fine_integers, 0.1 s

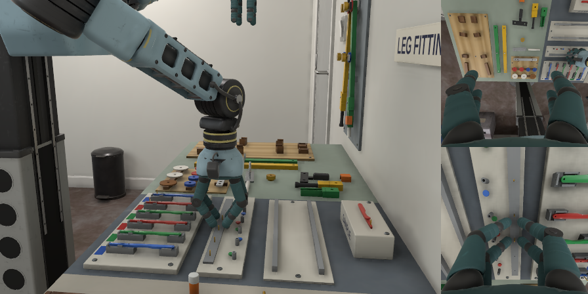R 419 -236 15, 0 0 -100, -100 1 0, 8, tips 19 -12 131, 19 12 131, -19 12 131, -19 -12 131. L 434 125 391, 0 0 -100, 0 -100 0, 112, tips 19 66 131, 19 -66 131, -19 -66 131, -19 66 131. Base. Camera 515 -957 316, -13 97 -23, 99 13 -1
41861,-23607,1521,22096,-22311,22,803,1866,-1213,13071,1857,1210,13081,-1857,1212,13075,-1857,-1237,13102,43423,12542,39082,-31402,-4,25,11170,1857,6611,13104,1857,-6609,13104,-1857,-6610,13103,-1857,6614,13101,0,0,0

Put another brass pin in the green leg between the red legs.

41853,-23564,1555,22167,-22238,10,807,1866,-1178,13079,1857,1219,13076,-1857,1188,13073,-1857,-1255,13077,43423,12541,39075,-31394,-3,15,11170,1857,6611,13104,1857,-6609,13104,-1857,-6610,13103,-1857,6614,13101,-10,-1,2
